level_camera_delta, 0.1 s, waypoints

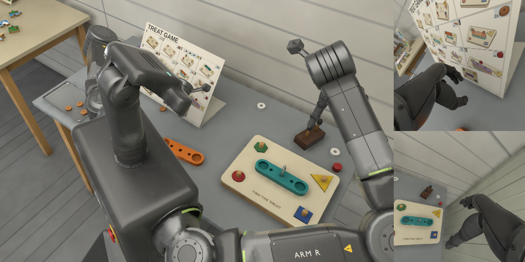R 322 551 531, 0 100 0, 85 0 52, 96, tips 15 -12 123, 21 106 124, 4 106 125, -13 107 122, -28 104 102. L -67 925 908, 0 100 0, 29 0 -96, 39, tips 15 -20 124, 24 -74 125, 6 -74 125, -10 -40 66, -21 -39 60. Base. Camera 1010, 1 76 65, 100 -1 0

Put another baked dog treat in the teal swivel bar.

R500500500500500500500 L471502528500481500499t500500500i500500500m500500500r500500499l501500499 B501499500
